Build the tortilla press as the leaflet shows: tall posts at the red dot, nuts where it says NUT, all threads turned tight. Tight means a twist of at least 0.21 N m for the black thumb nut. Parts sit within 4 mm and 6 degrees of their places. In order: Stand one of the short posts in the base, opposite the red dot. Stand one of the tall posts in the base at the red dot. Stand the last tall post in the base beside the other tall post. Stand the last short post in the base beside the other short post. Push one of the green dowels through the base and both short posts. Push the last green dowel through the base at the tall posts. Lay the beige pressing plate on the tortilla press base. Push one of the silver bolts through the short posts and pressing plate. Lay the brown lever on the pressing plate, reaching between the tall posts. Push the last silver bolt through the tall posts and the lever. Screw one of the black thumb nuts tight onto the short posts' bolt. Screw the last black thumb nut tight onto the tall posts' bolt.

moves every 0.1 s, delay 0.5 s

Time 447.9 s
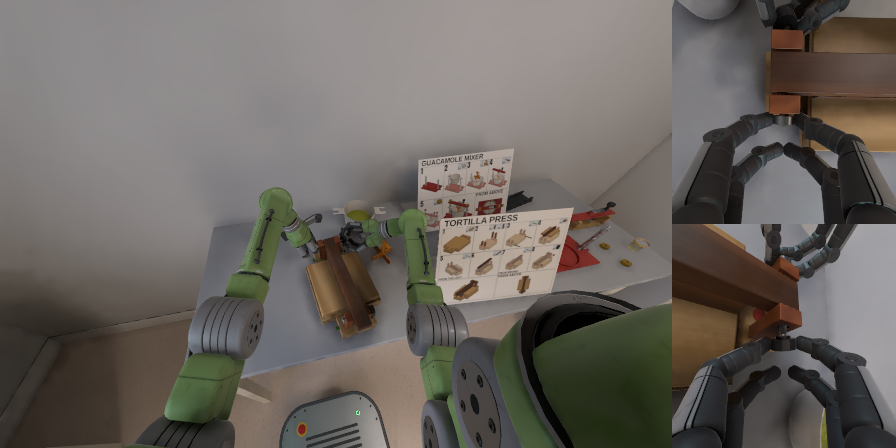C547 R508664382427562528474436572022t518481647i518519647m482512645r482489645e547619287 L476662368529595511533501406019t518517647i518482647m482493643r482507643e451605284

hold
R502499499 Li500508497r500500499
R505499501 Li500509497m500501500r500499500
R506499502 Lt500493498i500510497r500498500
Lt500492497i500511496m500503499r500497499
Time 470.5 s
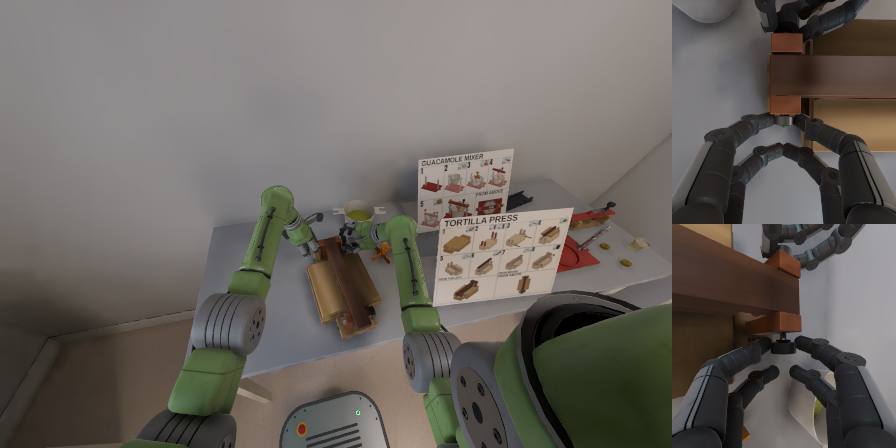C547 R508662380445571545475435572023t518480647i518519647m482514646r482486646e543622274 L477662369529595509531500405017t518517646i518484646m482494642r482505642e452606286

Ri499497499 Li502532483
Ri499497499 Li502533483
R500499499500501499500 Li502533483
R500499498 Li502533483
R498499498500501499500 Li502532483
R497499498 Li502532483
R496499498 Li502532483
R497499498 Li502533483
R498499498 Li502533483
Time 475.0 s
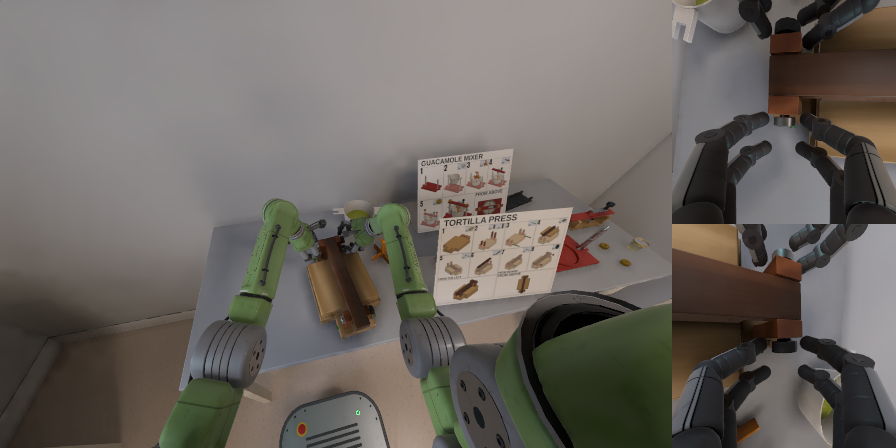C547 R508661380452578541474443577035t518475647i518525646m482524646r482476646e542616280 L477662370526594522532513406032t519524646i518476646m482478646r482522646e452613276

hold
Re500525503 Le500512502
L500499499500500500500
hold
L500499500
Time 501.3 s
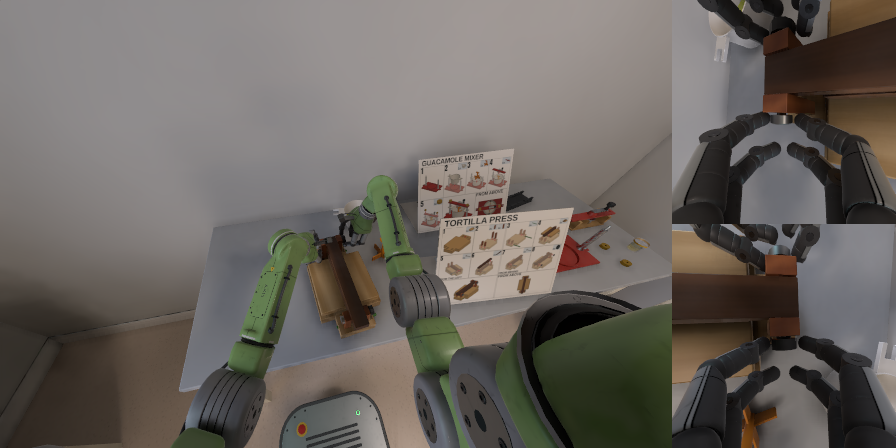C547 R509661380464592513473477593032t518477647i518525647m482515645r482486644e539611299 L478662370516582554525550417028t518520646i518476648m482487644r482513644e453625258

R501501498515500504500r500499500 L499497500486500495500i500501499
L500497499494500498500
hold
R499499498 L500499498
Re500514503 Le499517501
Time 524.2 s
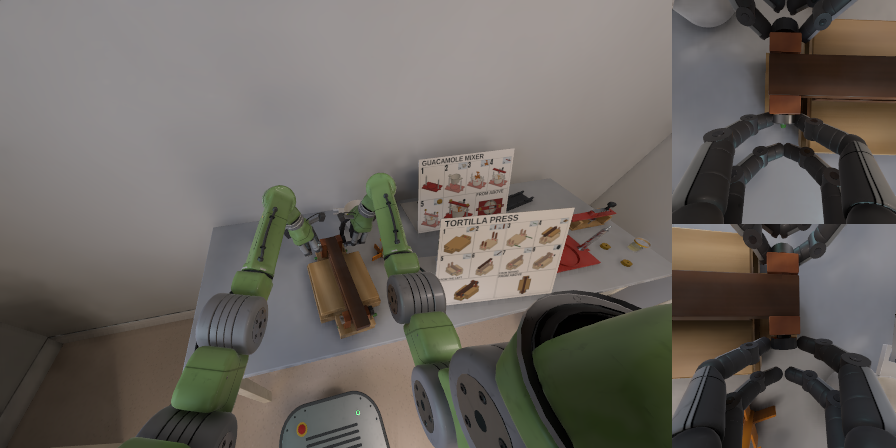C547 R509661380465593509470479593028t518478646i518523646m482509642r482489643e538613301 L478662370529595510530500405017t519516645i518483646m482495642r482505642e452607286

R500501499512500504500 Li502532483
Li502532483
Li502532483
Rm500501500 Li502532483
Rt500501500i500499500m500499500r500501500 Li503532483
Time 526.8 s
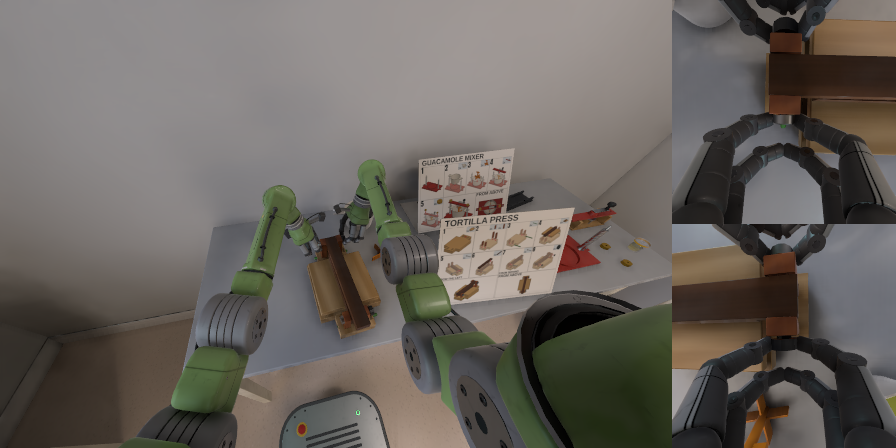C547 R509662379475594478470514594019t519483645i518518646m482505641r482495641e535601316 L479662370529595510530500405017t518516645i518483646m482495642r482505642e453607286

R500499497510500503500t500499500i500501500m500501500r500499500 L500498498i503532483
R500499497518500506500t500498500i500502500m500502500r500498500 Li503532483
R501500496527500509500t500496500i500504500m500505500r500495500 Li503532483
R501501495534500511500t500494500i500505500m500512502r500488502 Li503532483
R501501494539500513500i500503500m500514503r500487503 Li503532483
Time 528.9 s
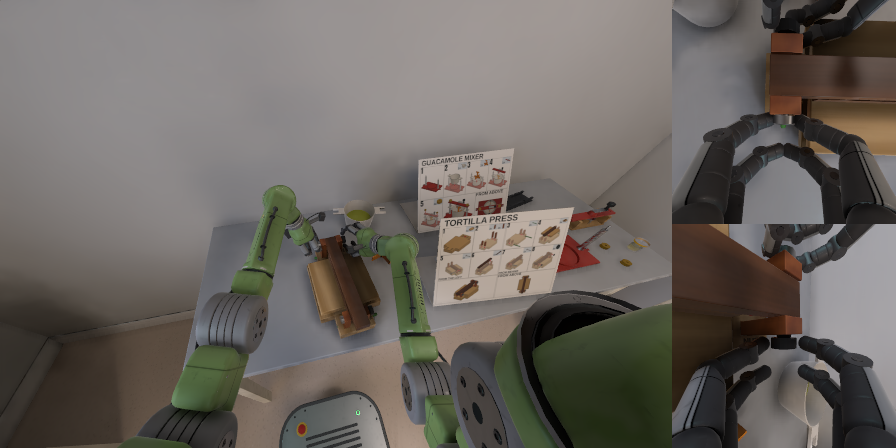C547 R509661380448559562481421559028t518479647i518523646m482523646r482478647e543637265 L478662370529595510530500405017t518516646i518483646m482495642r482505642e452607287

R499498503461500487500t500523488i500467484m500474485r500527485 Li502532483
R499497503461500487500t500521490i500470486m500484492r500516492 Li502532483
R499497502465500488500t500519492i500472488m500487494r500514494 Li502532483
R500498500472500490500t500518492i500473489m500488495r500513494 Li502532483
R500498499480500493500t500517493i500474490m500489495r500511495 Li502532483
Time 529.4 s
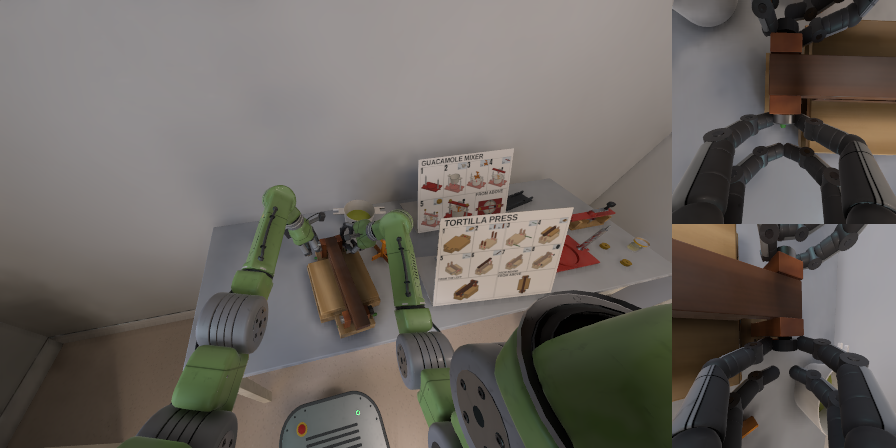C547 R509662380456583534474452584020t518484646i518520645m482506641r482495641e541627284 L478662370529595510530500405017t518516646i518483646m482495642r482505642e452607287

R500498498489500496500t500516494i500477491m500491496r500509496 Li502532483m500516491r500484491
Rt500515494i500479492m500492497r500507497 Li502532483
Rt500513495i500481493m500494498r500505498 Li502532483
Rt500511496i500484495m500497499r500503499 Li502532483
R500499499t500510497i500486496m500499500r500501500 Li502532483
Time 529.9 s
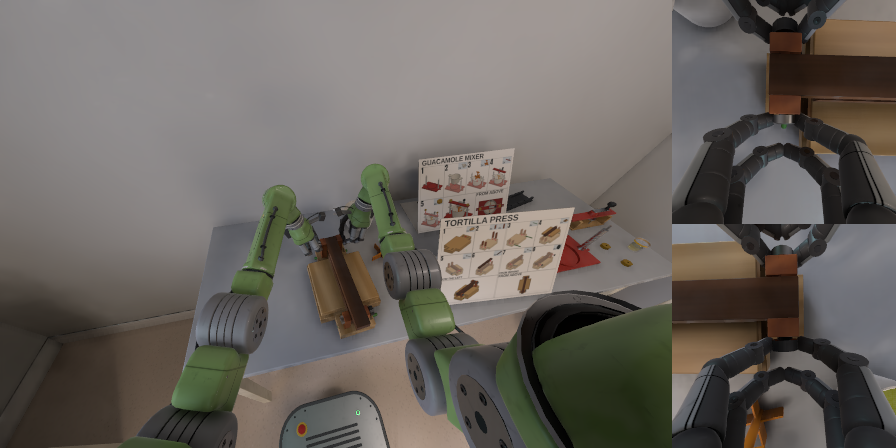C547 R509661379473595481469510595020t518484646i518519646m482506642r482495642e536602314 L479662370529595510530500405017t519516646i518483646m482495642r482505642e453607286

Rt500508497i500489497m500499500r500501500 Li502532483
Rt500504499i500495499m500499500r500501500 Li502532483
R500499498502500500500t500500499i500500499m500500499r500500499 Li502532483
R500499498506500502500t500499500i500501500m500501500 Li502532483
R500500497510500503500t500499500i500502500m500502500r500499500 Li502532483
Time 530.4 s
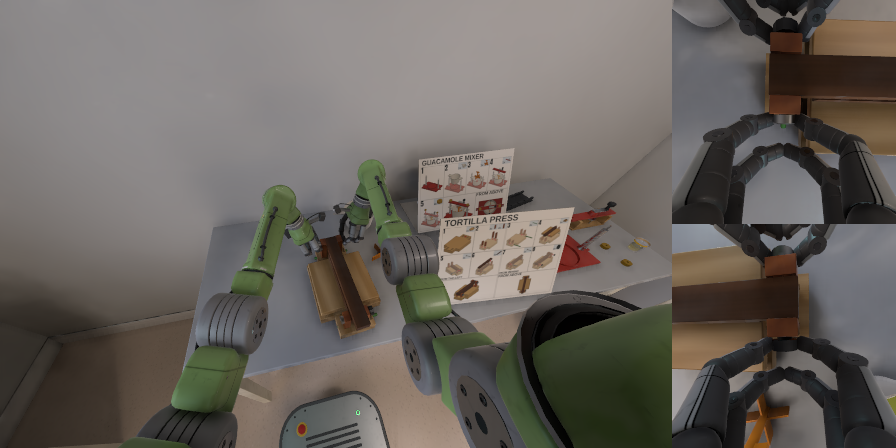C547 R509661379475594478470514594021t518483647i518520646m482507642r482494643e535601316 L479662370529595509530500405017t519516646i518483646m482495642r482505642e453607287

R500500497518500506500t500498500i500502500m500502500r500498500 Li502532483
R500500496527500509500t500496500i500504500m500505501r500494501 Li502532483
R500500495535500512500t500493499i500506500m500512502r500487502 Li502532483
R501500494540500513500t500495500i500504500m500513503r500486503 Li503532483
R501501495539500513500t500498500i500501500m500511503r500488503 Li503532483
R501501496535500511500i500498500m500507502 Li503532483
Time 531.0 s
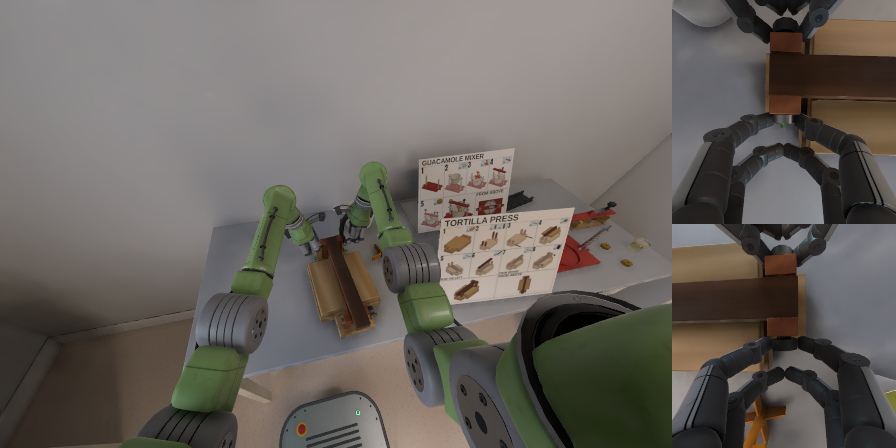C547 R509661379472595486469505595024t518481647i518521646m482508643r482493642e536604311 L479662370529595509530500405017t519516646i518483646m482495642r482505642e453607286

R500501498528500509500i500498500r500496501 Li503532483
R500501498520500507500 Li503532483
R500501499512501504500 Li503532483
Rm500501500 Li503532483
Li503532483
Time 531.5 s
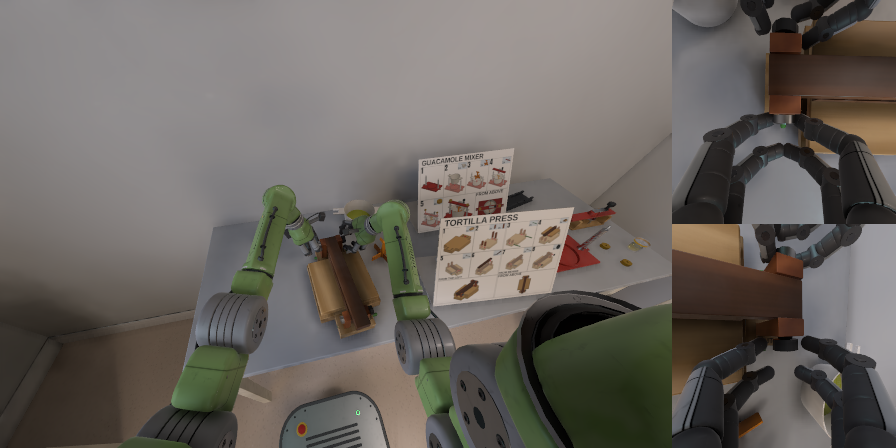C547 R509661380454579540474445580036t518474647i518527646m482521645r482479645e542628279 L478662370529595509530500405017t519516646i518483646m482495642r482505642e452607287

Li503532483
Rt500502500i500499500m500499500r500501500 Li503532483
R500499499t500505500i500496500m500495500r500504500 Li503532483
R501498499498499499500t500505500 Li503532483
R500498499494499498500t500505500i500496500m500495500r500504500 Li503532483
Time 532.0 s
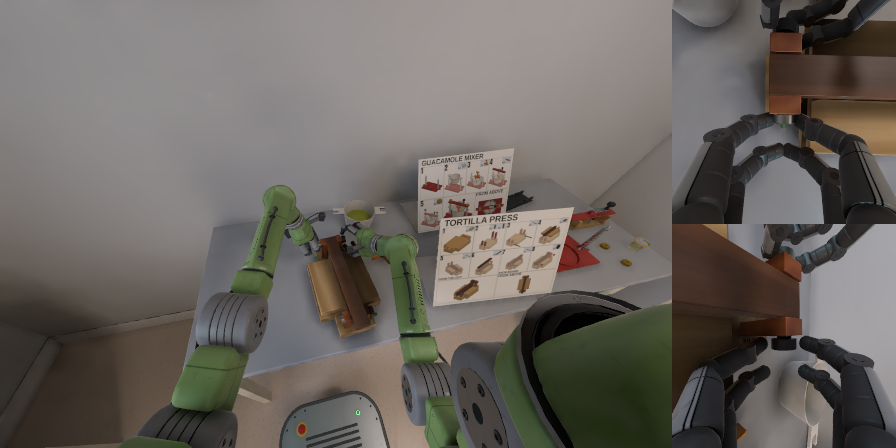C547 R509661380448558562481421559034t518475647i518525646m482524646r482476646e543636264 L478662370529595509530500405017t519516646i518483646m482495642r482505642e452607287

R500498500490500497500t500504500i500496500m500495500r500504500 Li503532483
R499498500482500494500i500499500r500504500 Li503532483
R498498501473500491500t500512495i500483494m500484494r500516494e496479549 Li503532483
R498498502465500489500t500526487i500464481m500467481r500534482 Li503532483
R499498503460500487500t500531482i500457474m500462475r500538475 Li503532483
R499498503460499487500t500525487i500464481m500479487r500521487 Li503532483
R500498502464499488500t500523489i500468485m500482491r500517491 Lt499481491i503532483
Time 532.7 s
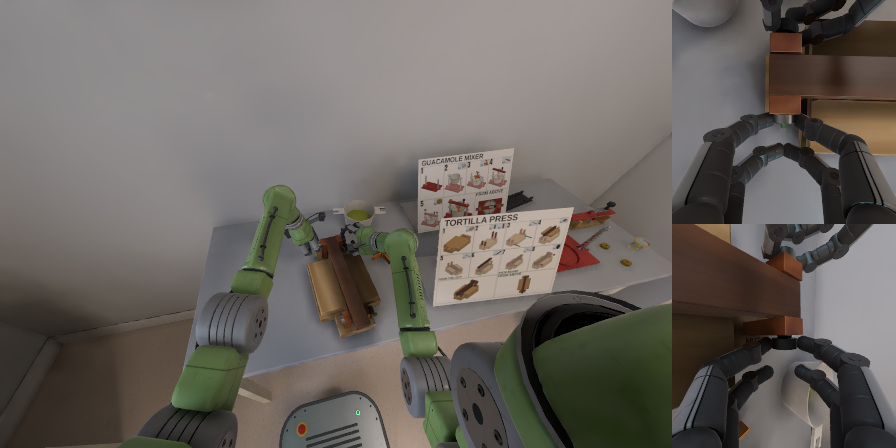C547 R509661380449564557479426564024t518481647i518521647m482519646r482480646e543634268 L478662370529595510530500405017t519516646i518483646m482495642r482505642e452607287

R500498500472500490500t500521491i500471487m500485493r500514493 Li503532483
R500498499481500493500t500519492i500472489m500487495r500512495 Li503532483
R500498498489500496500t500518493i500474490m500489495r500511495 Lt500481491i503532483
Rt501516493i500477491m500491496r500509496 Li503532483
R500499498t501514495i500480493m500494498r500506498 Li503532483
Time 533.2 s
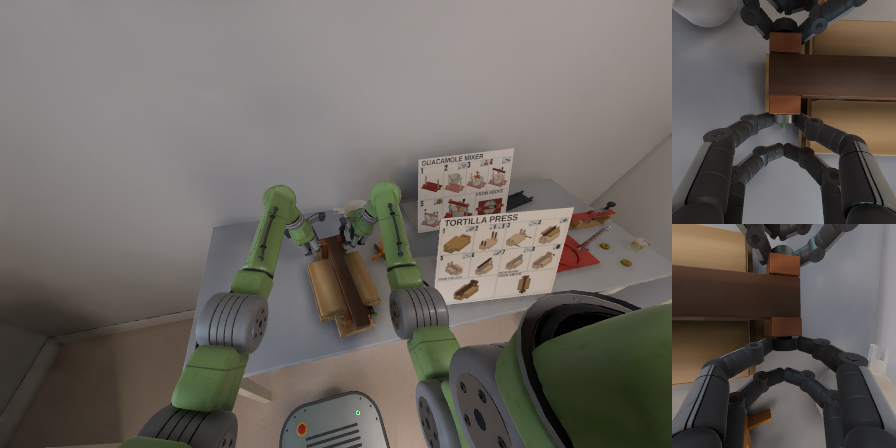C547 R509662380464593507470481593019t518484646i518519645m482505640r482495640e539615299 L478662370529595510530500405017t519516646i518483646m482495642r482505642e452607287

Rt500511495i500484494m500498499r500503499 Li503532483
Rt500510497i500486496m500499500r500501500 Li503532483
Rt500508497i500489497m500501500r500499500 Li503532483
R500499499501500500500t500503499i500495499m500499500r500501500 Li503532483
R500499498502500501500t500500499i500500499m500499500r500501500 Li503532483
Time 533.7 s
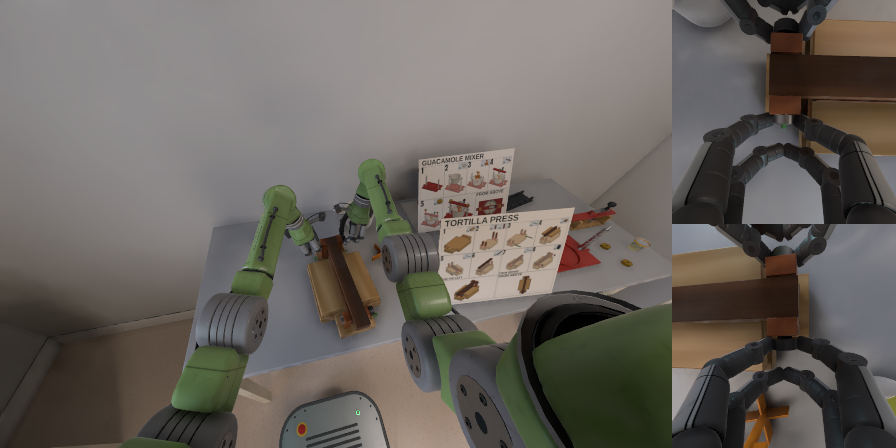C547 R510661379475594477469515594020t518483646i518519646m482505642r482494642e535599316 L479662370529595509530500405017t518516646i518483646m482495642r482505642e453607286

R500499498506500502500t500499500i500501500m500500499r500500499 Li503532483
R500500498510500503500t500499500i500502500m500501500r500499500 Li503532483
R500500497518500506500t500498500i500502500m500502500r500497500 Li503532483
R501500496527500509500t500496500i500504500m500505501r500494501 Li503532483
R501500494535501512500t500493499i500505500m500513502r500488502 Li503532483
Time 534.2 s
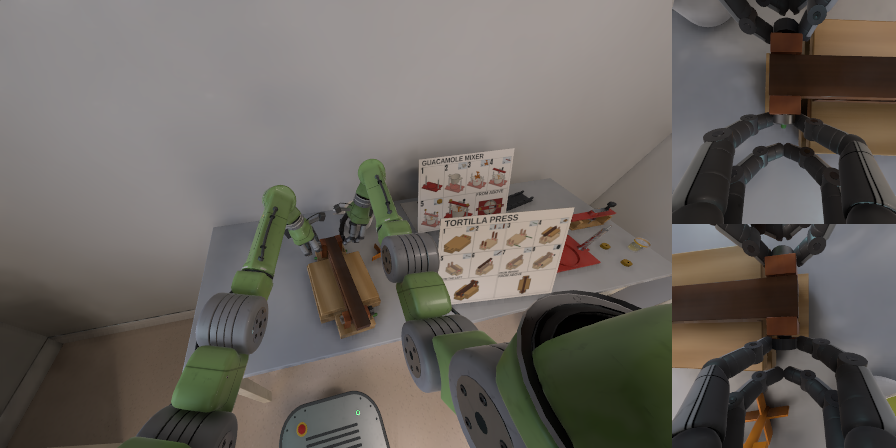C547 R509661380475594478469514594021t519482647i518520646m482507643r482492643e535600316 L479662370529595509530500405017t518516646i518483646m482495642r482505642e453607286

R501500494540500513500t500495500i500503500m500514503r500488503 Li503532483
R500501495539500513500t500498500i500501500m500512503r500490503 Li503532483
R500501496535500511500m500508502r500493502 Li503532483
R500501498528500509500 Li503532483
R501501498520500506500 Li503532483
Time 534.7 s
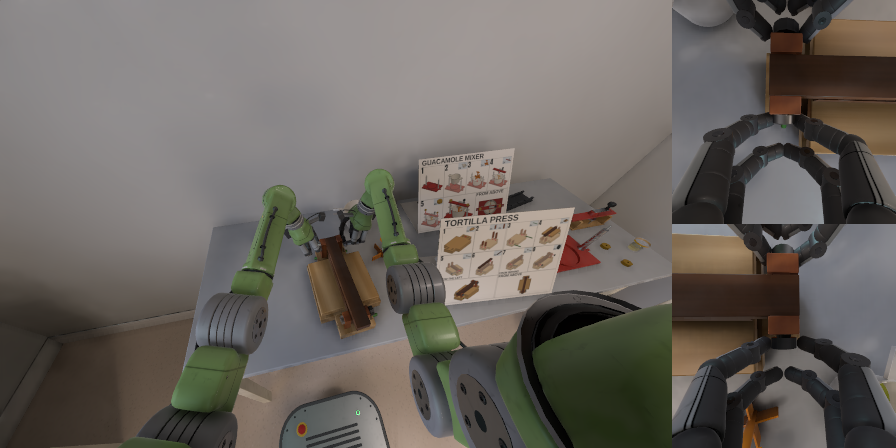C547 R510661380466594502469486594028t519479647i518523646m482508643r482490643e539612301 L479662370529595509530500405017t518516646i518483646m482495642r482505642e453607286

R500501499512500504500 Li503532483
R500500499 Li503532483
Li503532483
Re499510501 Li503532483
Li503532483
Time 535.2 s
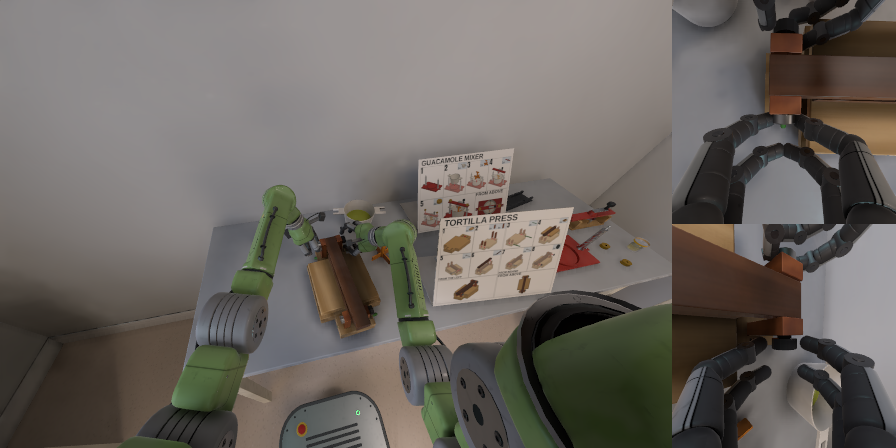C547 R509661380449567555478429566035t519475647i518525647m482524646r482476646e543633269 L478662370529595509530500405017t518516646i518483646m482495642r482505642e452607287

Re499507501 Li503532483
Li503532483
Li503532483
Rt500502500i500499500m500499500r500501500 Li503532483
R499499499499501500500t500505500i500495500m500495500r500505500 Li503532483
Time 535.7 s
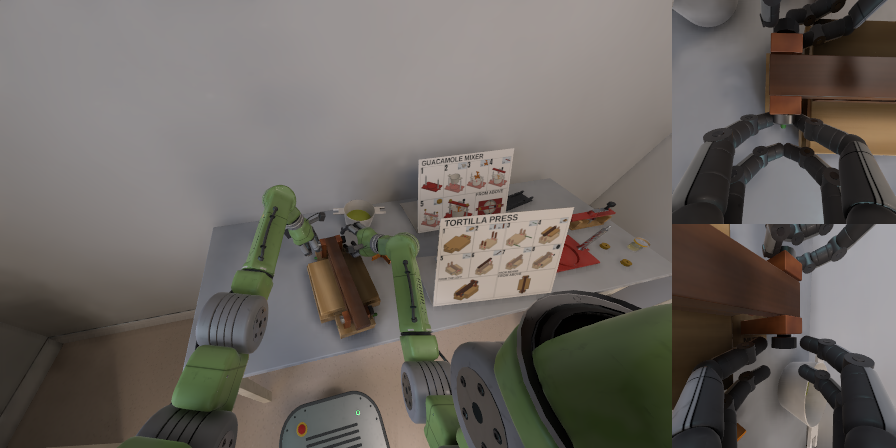C547 R510661380447559561481421559035t519475647i518525647m482524646r482476646e543636265 L478662370529595509530500405017t518516646i518483646m482495642r482505642e452607287

R499498499498501500500t500505500 Li502532483
R499498499495500498500t500505500i500495500m500495500r500505500 Li502532483
R499498499490500496500t500505500i500495500m500495500r500505500 Li502532483
R498498500481500494500t500504499i500495499m500495499r500505499 Li502532483
R498498501473500492500t500518492i500474489m500475489r500525489 Li502532483
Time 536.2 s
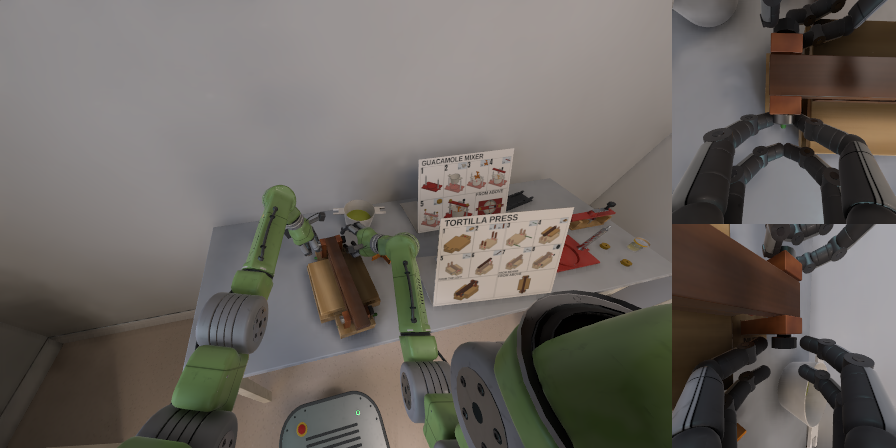C547 R510661380447559561481421559033t519476647i518525646m482524646r482476646e543637265 L478662370529595510530500405017t518516646i518483646m482495642r482505642e452607287

R498498502466500489500t500530484i500458475m500461476r500539476 Li502532483
R499498503461500486500t500528485i500461478m500468480r500532480e489454574 Li502532483
R499497503461500486500t500525488i500465482m500479488r500521488 Li502532483
R499497502465500488500t500522490i500470486m500484492r500516492 Li502532483
R500498500473500491500t500520492i500472488m500486494r500514494 Li502532483
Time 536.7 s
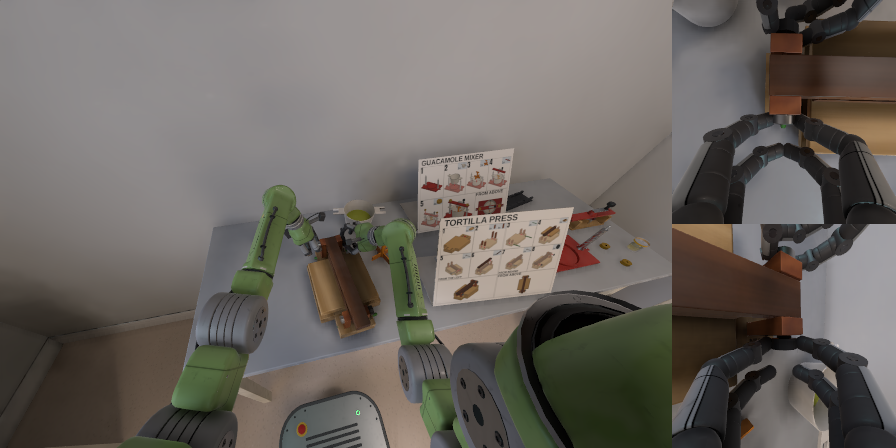C547 R509661380452573548477437574023t518481647i518520647m482516646r482484646e543634272 L478662370529595510530500405017t518516646i518483646m482495642r482505642e452607287

R500498499481500493500t500518493i500475490m500488495r500512495 Li502532483
R500498498489500496500t500516494i500477491m500490496r500510496 Li502532483
Rt500514495i500481493m500493497r500507497 Li502532483
Rt500512496i500484495m500497499r500503499 Li502532483
Rt500509497i500488496m500499500r500501500 Li502532483
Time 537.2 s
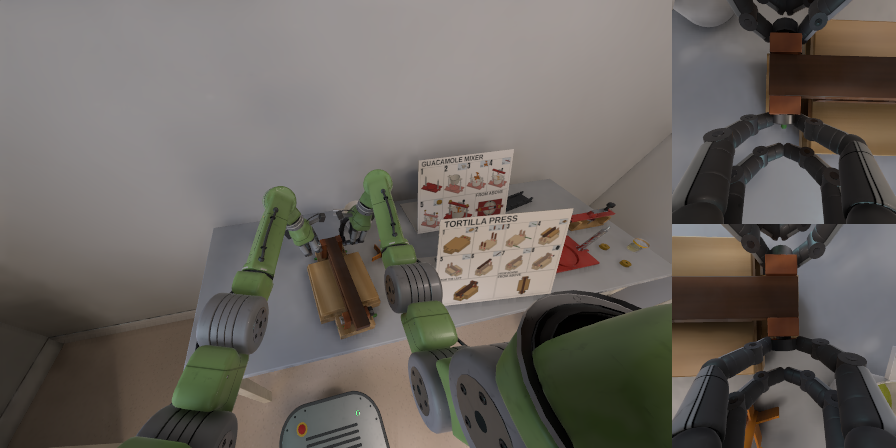C547 R509662380470595491470499595019t518483646i518518646m482505642r482495642e538611305 L479663370529595509530500405017t518516646i518483646m482495642r482505642e453607286

Rt500507497i500490497m500501500r500499500 Li502532483
R500499499501500500500t500503499i500496499m500500499r500500499 Li502532483
R500499498502500500500t500500499i500499500 Li502532483
R500499498505500502500t500499500i500501500m500500499r500500499 Li502532483
R500499497510500503500t500499500i500502500m500501500r500499500 Li502532483
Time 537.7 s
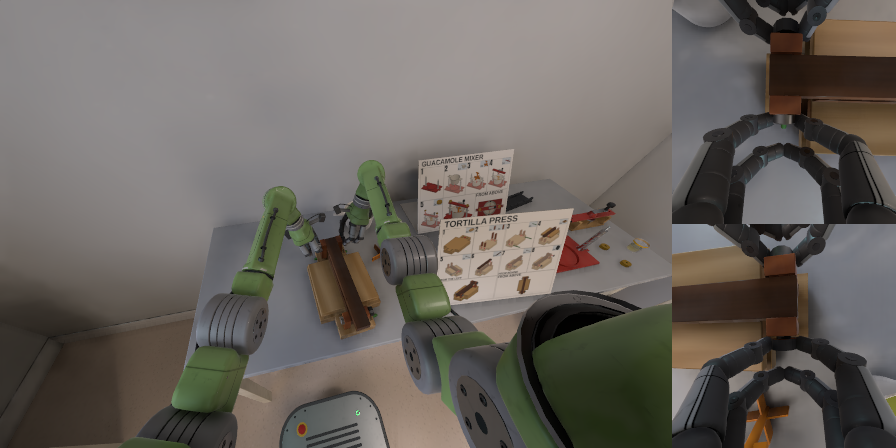C547 R509662379475594478470514594021t518482647i518519646m482506643r482494643e535601316 L479663370529595509530500405017t518516646i518483646m482495642r482505642e453608286

R500500497519500506500t500498500i500502500m500502501r500498501 Li502532483
R500500496527500509500t500496500i500504500m500505501r500495501 Li502532483
R501500494534500512500t500493500i500506500m500513503r500487503 Li502532483
R501500494539500513500t500495500i500503500m500514503r500486503 Li502532483
R501501495539500513500t500499500m500512503r500488503 Li502532483
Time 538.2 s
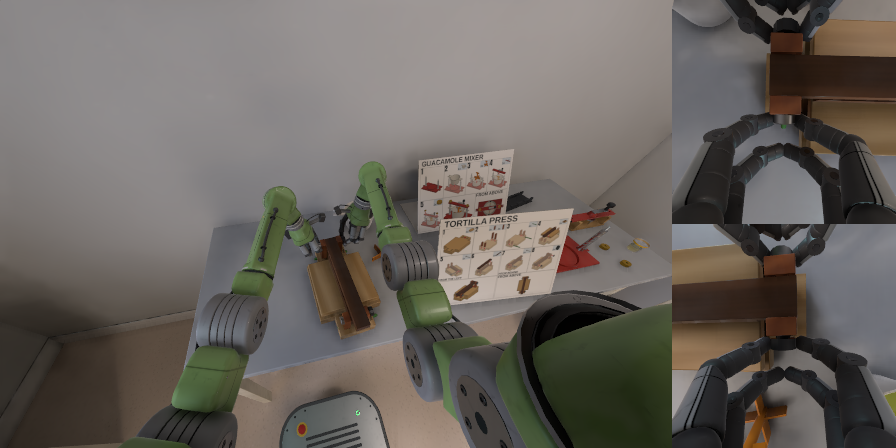C547 R509662380473595483470508595024t518480647i518520647m482507642r482493642e536603314 L479663370529595509530500405017t518516646i518483646m482495642r482505642e453607286

R500501496536500511500 Li502532483
R500501498528500509500r500496501e504531456 Li502532483e500498502
R500501498520500506500m500502500 Li502532483
R500501499512500504500 Li502532484
Li502532484
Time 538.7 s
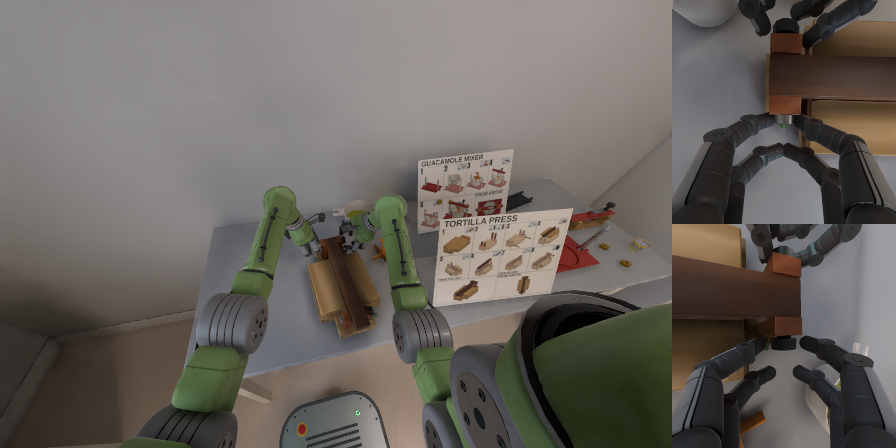C547 R509662380457583534473452583036t518473647i518525647m482520645r482481645e541625286 L478663370529595509530500405017t518516646i518483646m482495642r482505642e452607287

R500500499 Lt500480491i502532484
Li502531484m500517491
Rt500503500i500498500m500499500r500502500 Li502531484
Rt500506500i500495500m500495500r500505500 Li502531484m500516491
R500500498498500499500t500506500i500495500 Li502531484
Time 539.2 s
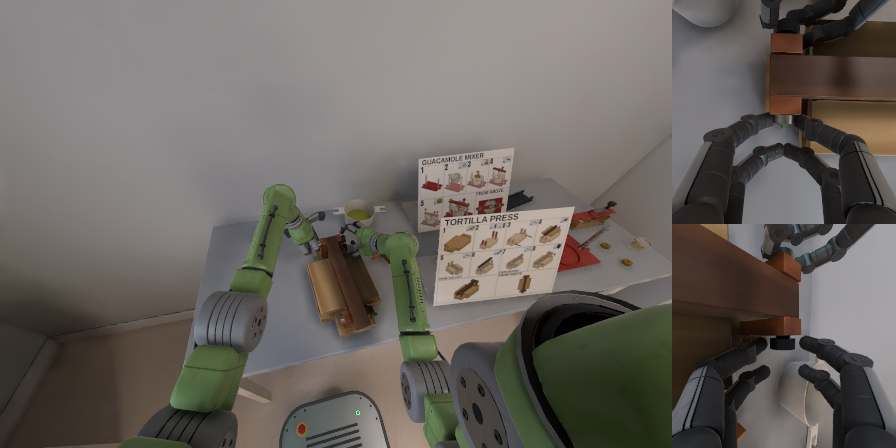C547 R509660380448559562481421559034t518475647i518525647m482525647r482475647e543637265 L478661370529595509530500405017t518516646i518483646m482495642r482505642e452606287

R500500498494500498500t500506500i500495500m500495500r500505500 Lt500481491i502531484
R500499499490500497500i500495500m500495500r500505500 Li502530484
R499498501482500494500t500511495i500484494m500485495r500515494 Li502530484
R498498502473500491500t500524488i500466482m500469484r500531483 Li502531484
R498498502465500489500t500528485i500461477m500466480r500534479 Li502531484
R499498502460500487500t500522490i500469485m500483491r500517491 Li501531484
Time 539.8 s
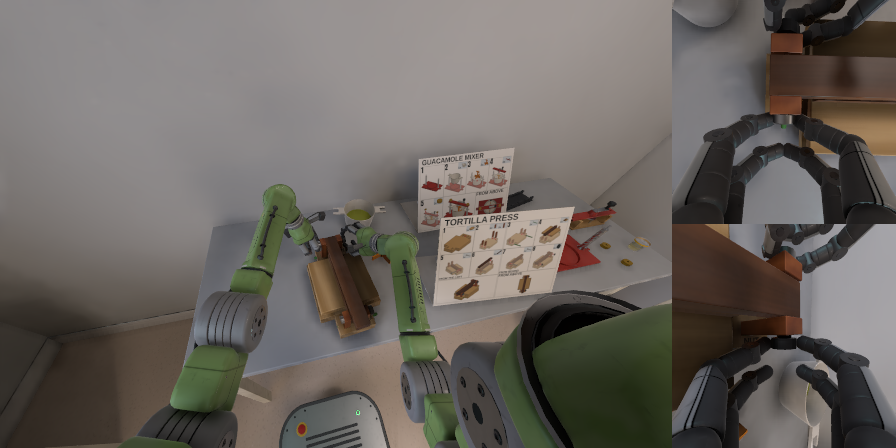C547 R509661380448560561480423560025t518480647i518522647m482521646r482479647e543637265 L478661370529595510530500405017t518516646i518483646m482495642r482505642e452606287

R499497502461500487500t500519492i500474489m500489495r500511496 Li501531484
R500498502465500488500t500517493i500477491m500491496r500509497 Li501531484
R500498500473500490500t501516493i500479492m500493497r500507497 Li501531484
R500498499480500493500t501514494i500481493m500494498r500505498 Li501531484
R500498498489500496500t500513495i500483494m500496499r500504499
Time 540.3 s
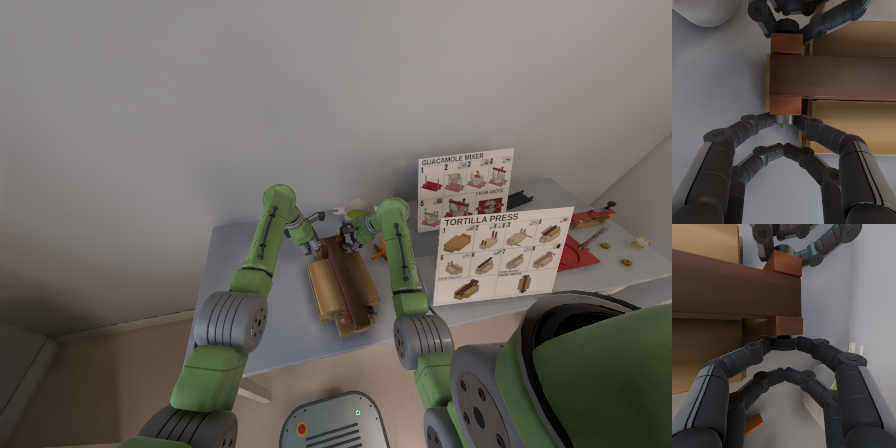C547 R509661380458587527473460587019t518483646i518518645m482505641r482495640e541626284 L478661370529595510530500405017t518516646i518483646m482495642r482505642e452606287

Rt500512495i500484494m500497498r500502499
R500499498t500511496i500486495m500498499r500501499
Rt500510496i500487495m500500499r500500499
Ri500487496
Rt500509497i500488497r500501500
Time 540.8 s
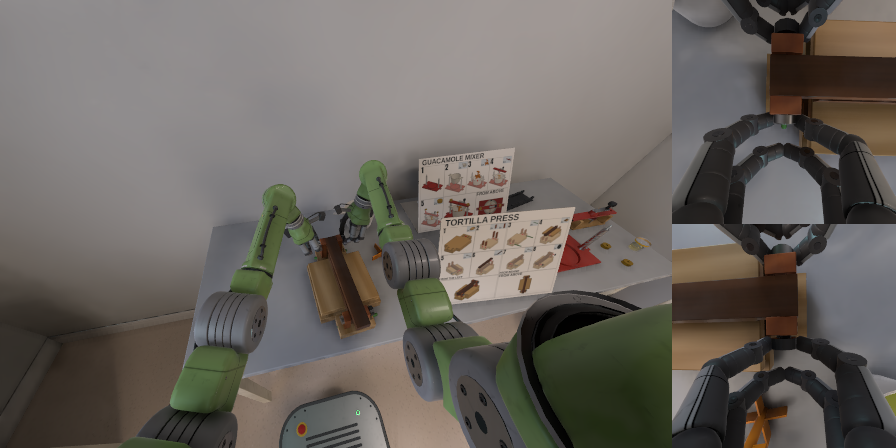C547 R510661379474594479470513594020t519482646i518519646m482507642r482495642e536602314 L479661370529595510530500405017t518516646i518483646m482495642r482505642e453606286

Rt500504499i500495499m500499500r500501500
R500499498502500501500t500499500i500500499m500499500r500500501
R500499498506500502500i500501500m500501500r500499500
R500499497510500503500t500499500i500502500m500502500r500498500
R500500497518500506500t500498500i500502500m500503500r500497500
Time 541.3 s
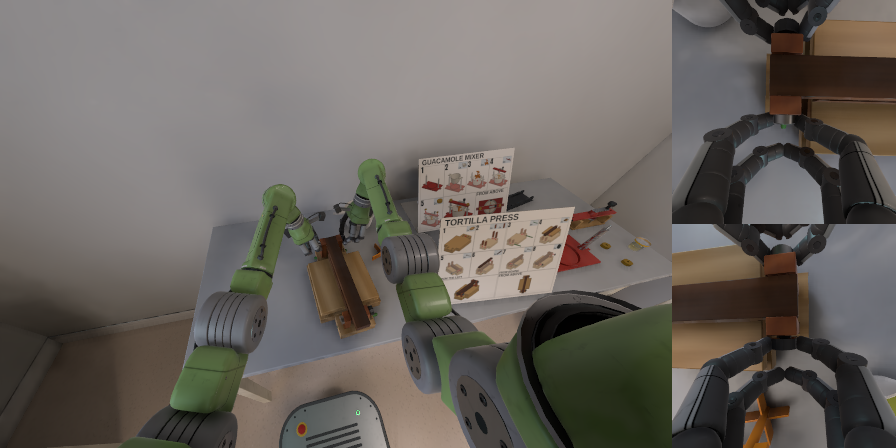C547 R509661379475594478470514594021t518482647i518519646m482508642r482493642e535600316 L479661370529595509530500405017t518516646i518483646m482495642r482505642e452606286

R501500496527500509500t500496500i500505500m500506501r500494501
R501501495535500511500t500494500i500505500m500511503r500488503
R501501494539500513500t500496499i500503500m500512503r500487503
R500500495539500513500m500510503r500489503
R500501496535500511500m500506502r500493502
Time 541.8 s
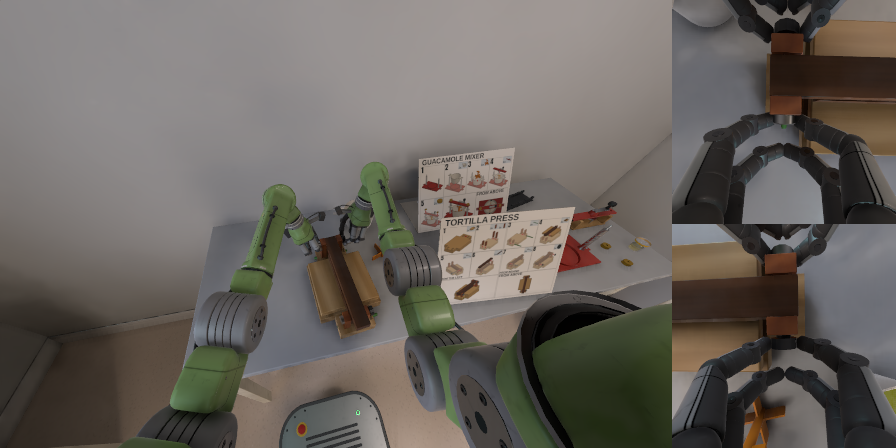C547 R510661379470595493469498595026t518479647i518521646m482509642r482492642e537607307 L479661370529595509530500405017t518516646i518483646m482495642r482505642e453606286

R500501497528500509500t500501500m500504501
R501501498521501507500
R501501499512501504500r500499500
Rr500499500
hold
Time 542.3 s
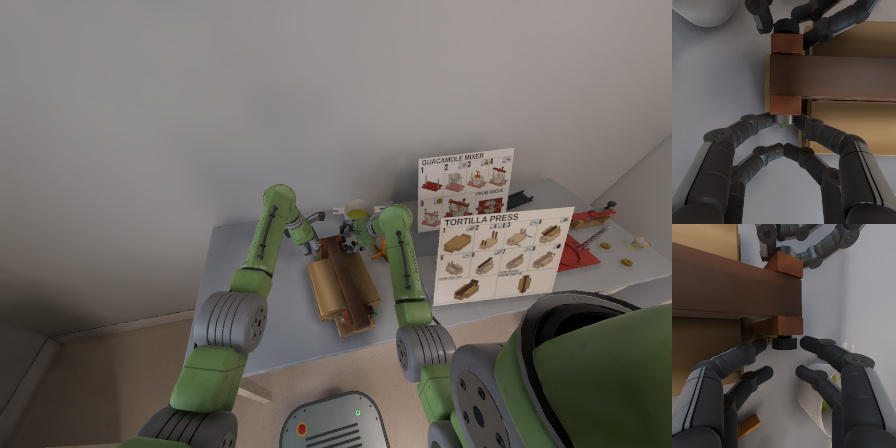C547 R509661380453576545476440576035t518474646i518525646m482522646r482478646e542627279 L478661370529595509530500405017t518516646i518483646m482495642r482505642e452606287

hold
R499499499t500504500i500496500m500496500r500504500
R498498499498500499500
R498498499494499498500t500504500i500496500m500495500r500504500
R499498499489499496500t500504500i500496500m500495500r500505500
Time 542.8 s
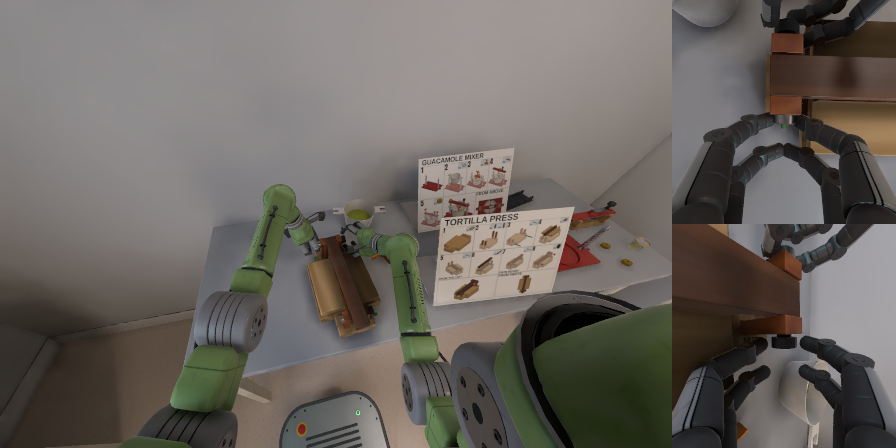C547 R510661380448559562481421559034t518475646i518525646m482525646r482475646e543635264 L478661370529595509530500405017t518516646i518484646m482495642r482505642e452606287

R499498500480500493500t500504500i500496500m500496500
R499497502471500491500t500506498i500490497m500491497r500509497
R499498503464500489500t500521490i500468484m500470484r500530484
R499498503460500487500t500534480i500454469m500456469r500544469e489455575
R499497502462500487500t500532481i500457472m500466476r500534476 Le500503501
R500497501466500488500t501531483i500459476m500473483r500527483
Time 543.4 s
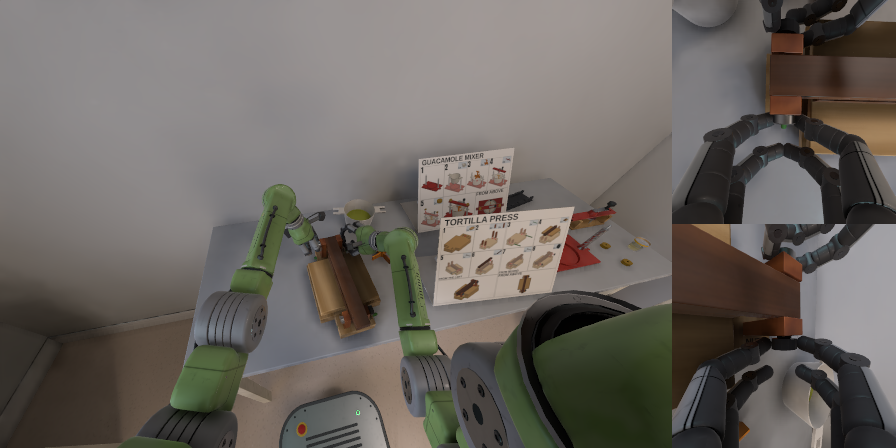C547 R509661380450568554478430568025t518480646i518521646m482519646r482481646e543631272 L478661370529595510530500405017t518516646i518483646m482495642r482505642e452606287

R500497500474500491500t501529485i500462479m500475486r500525486
R500497499482500494500t500527486i500463480m500477487r500523487
R500497498491500497500t500526487i500464481m500478487r500522487
Rt500524488i500466483m500480488r500520488
Rt500522490i500469485m500482490r500518490
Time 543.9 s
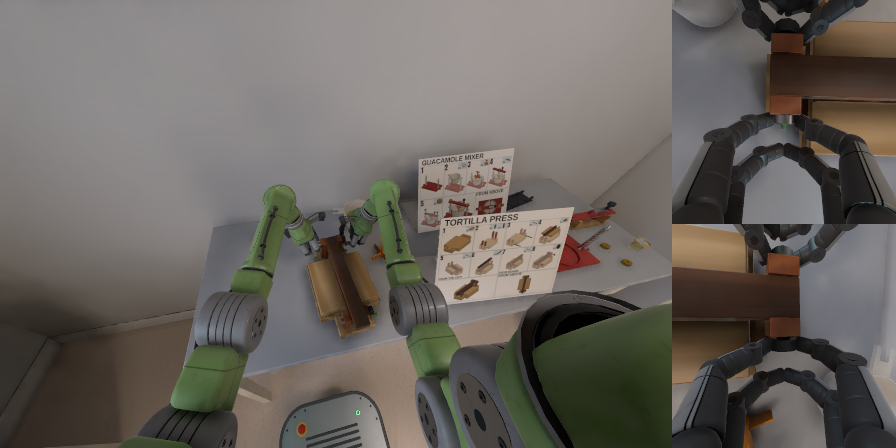C547 R509662380465594505470484594019t518483646i518517645m482505640r482495640e539614300 L478662370529595510530500405017t518516646i518483646m482495642r482505642e452607287

Rt500521491i500470486m500483491r500516491
Rt500520491i500471487m500485492r500515492
Rt500515494i500478491m500488494r500511494
R500499499501500500500t500505498i500492498m500496498r500504498
R500499499503500500500t500499500i500501500m500501500r500499500
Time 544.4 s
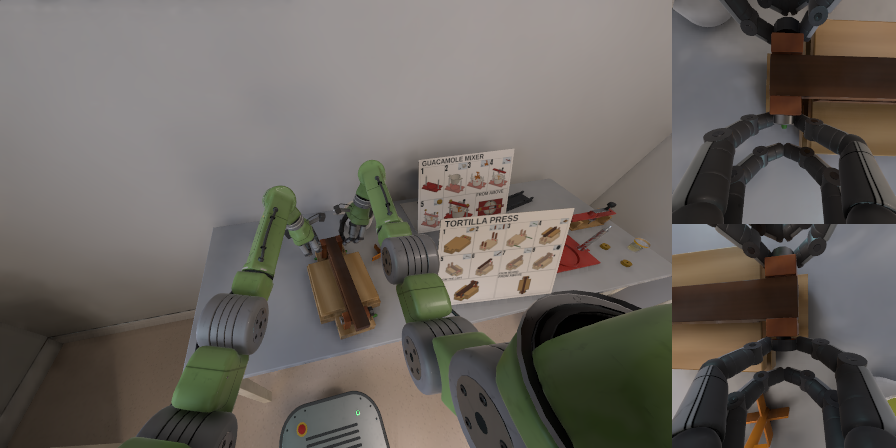C547 R509662379474594478470514594019t518483645i518518645m482505641r482495641e535600315 L479662369529595509530500405017t518516646i518483646m482495642r482505642e453607286

R500499498507500502500i500501500
R500499497512500504500t500499500i500502500m500501500r500499500
R501499496520500507500t500499500i500502500m500502500r500498500
R501500496528500509500t500495500i500505500m500507501r500493501
R500501495535500511500t500493500i500505500m500513503r500487503
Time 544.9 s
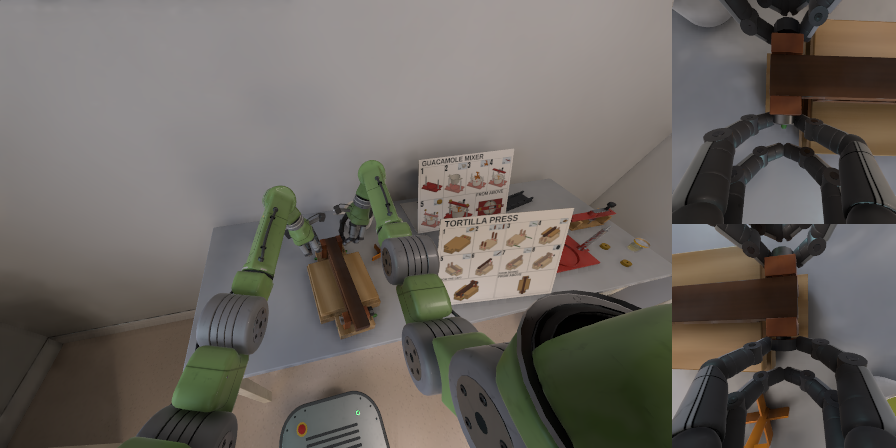C547 R509662379474594479470513594020t518482646i518518646m482505642r482494642e535601315 L479662370529595509530500405017t518516646i518483646m482495642r482505642e453607286

R500501495539500513500t500495500m500514503r500487503
R501500495539500513500t500499500i500501500m500511503r500489503
R501500496534500511500m500507502
R500501497526500508500r500496501
R500502498519500506500r500498501
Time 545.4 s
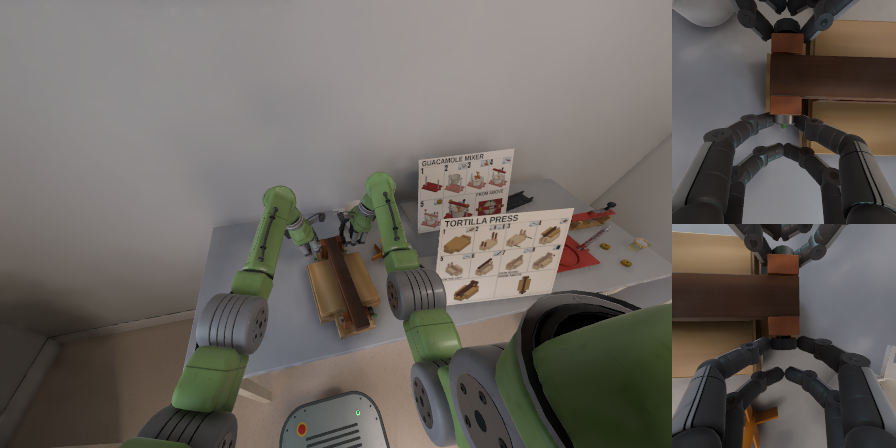C547 R509662379465594506470483594027t518479646i518522646m482509642r482491642e539614299 L479662370529595509530500405017t518516646i518483646m482495642r482505642e453607286

R500501499510500504500
Rm500501500e500510496
R500500499501500500500
hold
hold
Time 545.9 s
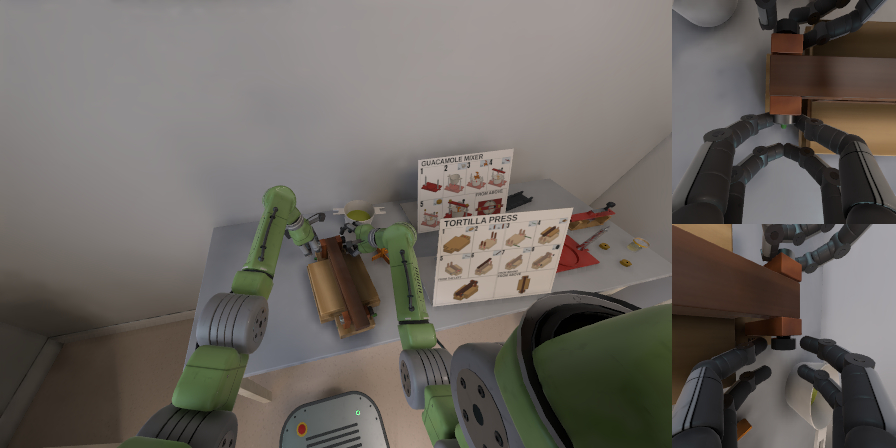C547 R509661380449565556479427565035t518475646i518525646m482524646r482477646e543634268 L478662370529595509530500405017t518516646i518483646m482495642r482505642e452607287

R499499498499501500500t500502500i500498500m500497500r500503500 Lt501480491i499530485
R499499498497501500500t500504500i500496500m500495500r500505500 Li499531485
R499498499493500498500r500505500 Li499531485
R499498500488500496500t500504500i500496500m500495500r500505500 Li499530485
R499497501480500494500t500504500i500496500m500495500r500504500e497487536
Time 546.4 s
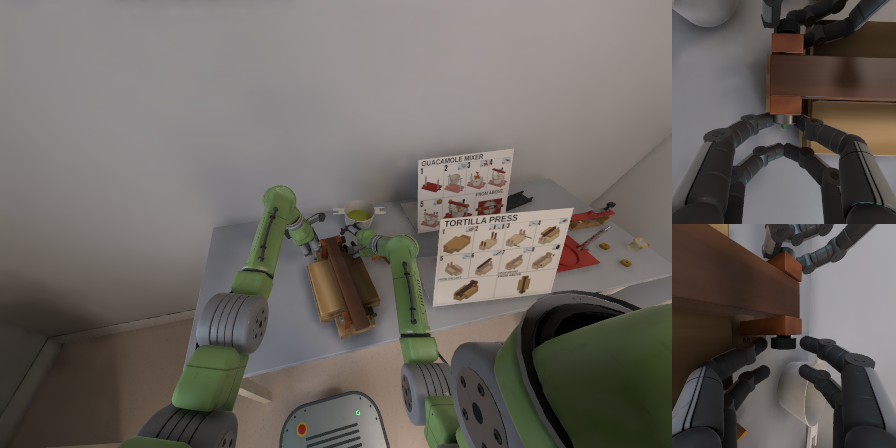C547 R509662380447558562481421558034t518475646i518525646m482525646r482475647e543637264 L478662370529595509530500405017t518516646i518484646m482495642r482505642e452607287

R499498501472500491500t500504500i500496500r500503500
R499498502464500488500t500503499i500494499m500494498r500506498
R499498503460500486500t500516493i500476490m500477489r500524489
R499497502461500487500t500527486i500461478m500463478r500538477 Lt500481491i499530485m500515492r500485492
R500498501466500488500t500529484i500460476m500467478r500534477
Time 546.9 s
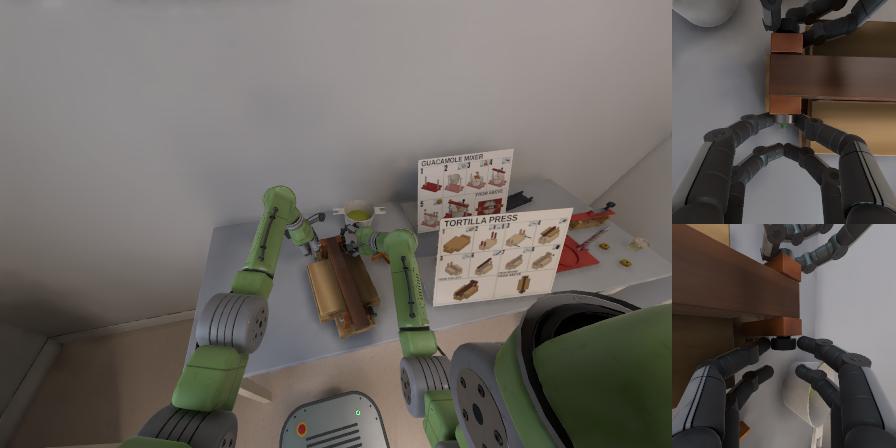C547 R509662380449565556479428566027t518479646i518522646m482520646r482480647e543635268 L478662370529595509530500405017t518516646i518483646m482495642r482505642e452608287

R500497500474500491500t500527486i500463479m500475485r500526484
R500497499482500494500t500524488i500466482m500478487r500523487
R501497498491500497500t500523490i500467484m500480489r500521489
Rt500522491i500468485m500481490r500520489
Rt500521491i500469485m500482490r500519489
